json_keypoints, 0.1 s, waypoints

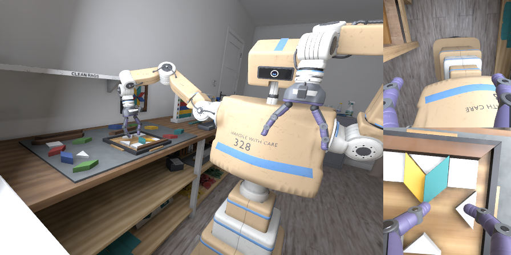R 167 -632 850, -2 28 -96, 100 7 0, 48, tips 0 -33 146, 0 32 147. L 228 97 1032, 0 0 -100, -1 -100 0, 126, tips 0 75 146, 0 -74 147. Base. Camera 779 104 1145, -83 -51 -24, -54 83 11
{"right": {"points": [169.4, -665.7, 964.9, 133.2, -634.3, 849.7, 201.4, -629.6, 849.8], "thumb": [0.0, -32.8, 146.2], "index": [0.0, 32.2, 146.7]}, "left": {"points": [228.4, 96.5, 1152.1, 227.3, 23.5, 1032.1, 228.6, 169.6, 1032.1], "thumb": [0.0, 74.6, 146.0], "index": [0.0, -74.0, 146.6]}, "base": [0.0, 0.0, 0.000]}

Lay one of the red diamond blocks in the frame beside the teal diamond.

{"right": {"points": [95.6, -653.7, 966.3, 57.1, -620.6, 852.3, 125.2, -612.9, 852.1], "thumb": [0.0, -32.2, 146.2], "index": [0.0, 31.6, 146.8]}, "left": {"points": [228.1, 96.5, 1152.0, 228.1, 23.4, 1032.0, 228.1, 169.5, 1032.0]}}
